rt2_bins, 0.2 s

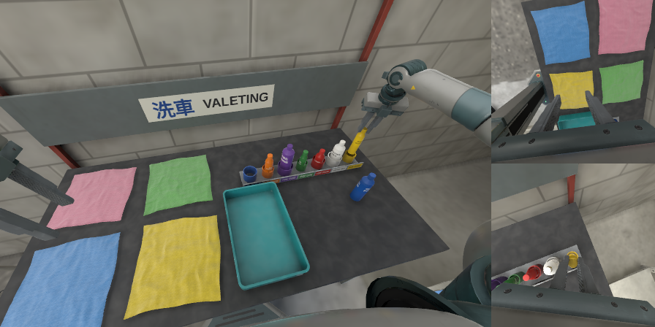R 651 -636 193, 22 -12 -97, -48 -88 0, 21. L 373 309 343, 0 -14 -99, 100 1 0, 61. Base. Head -12 48. Camera 132 -17 686, 65 -14 -74, -21 -98 0

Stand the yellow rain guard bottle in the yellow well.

0 128 128 124 128 128 128 225 128 128 128 128 128 128 133 128 128 128 128 128
